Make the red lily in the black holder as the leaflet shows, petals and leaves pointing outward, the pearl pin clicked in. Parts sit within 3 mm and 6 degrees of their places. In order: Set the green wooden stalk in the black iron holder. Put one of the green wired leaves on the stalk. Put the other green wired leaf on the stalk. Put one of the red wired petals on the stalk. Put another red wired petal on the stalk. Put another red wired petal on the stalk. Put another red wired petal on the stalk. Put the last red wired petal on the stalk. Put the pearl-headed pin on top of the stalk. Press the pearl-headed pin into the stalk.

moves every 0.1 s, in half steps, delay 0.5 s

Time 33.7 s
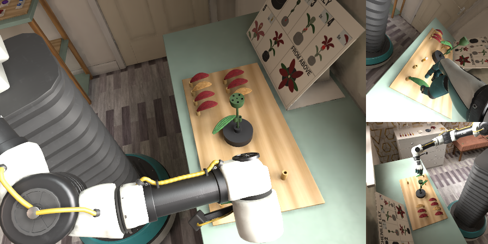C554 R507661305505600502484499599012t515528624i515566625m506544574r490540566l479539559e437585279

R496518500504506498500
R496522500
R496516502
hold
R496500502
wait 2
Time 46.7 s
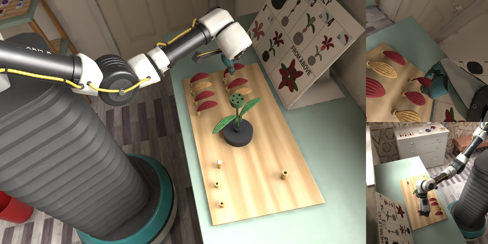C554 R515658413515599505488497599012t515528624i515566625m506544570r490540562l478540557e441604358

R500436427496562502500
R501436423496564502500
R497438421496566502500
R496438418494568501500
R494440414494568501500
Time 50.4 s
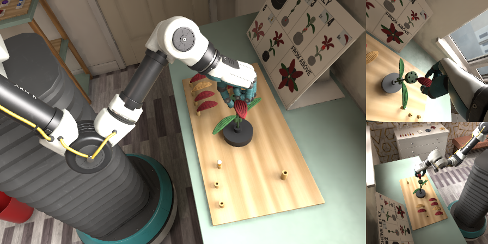C554 R514626349506598481600495504012t514528624i515566625m506544570r490540562l478540556e426617323

Rt501503499i500497499
hold
hold
hold
Rt500502500i500498500
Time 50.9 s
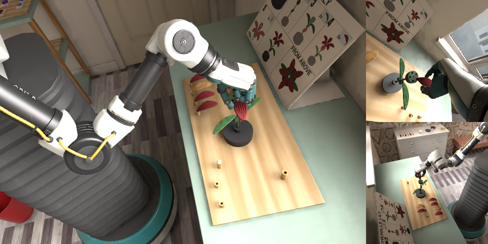C554 R514627349506598481600495504012t514528624i515566625m506544570r490540562l478540556e425618322

Rt500501500i500499500
Rt500499500i500501500
Rt500497500i500503500
Ri500502500
hold
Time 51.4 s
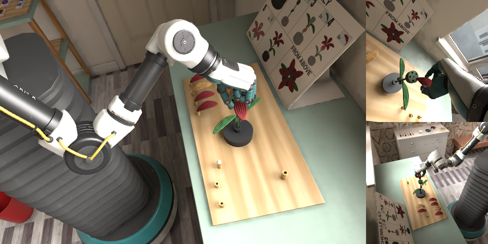C554 R514627349506598481600495504012t515528624i515566625m506544570r490540562l478540556e425618322

Ri500501500m500500502r500500502l500500501
Rl500500502
Rt500499500i500501500m500500502
Rm500500502r500500502
Rl501500501
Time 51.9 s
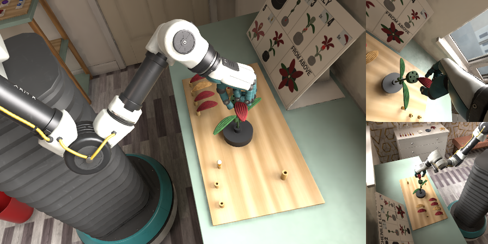C554 R514627349506598481600495504016t515525624i515569625m506544572r491540563l478540557e426618322

hold
R497488505500498500500l500499501
R494472513500494500500
R490470531503482502500
R485484559506464501500
R485504578510448504500
R489518583510438504500
R494530578511434505500
R498538572511434505500
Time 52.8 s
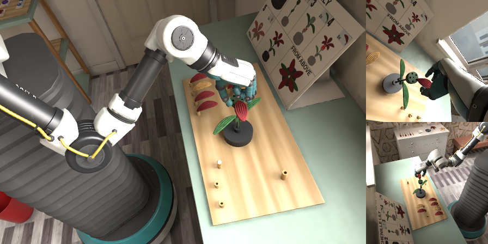C554 R514624351506598482600495507018t515524624i515570625m506544574r491540566l478539560e426617323

R502546569510434506500
R507550568509434505500
R510552565507436507500
R511554563507438507500
R511556558506442506500
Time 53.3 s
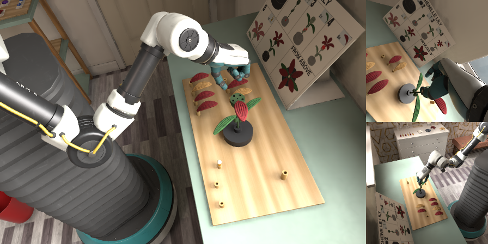C554 R511628370509599493585496552018t515524624i515570625m506544574r491540566l478539560e426618326

R510556556504444505500
R510556553503448507500
R508554552501452506500
R507548546502460504500
R505540538501468503500
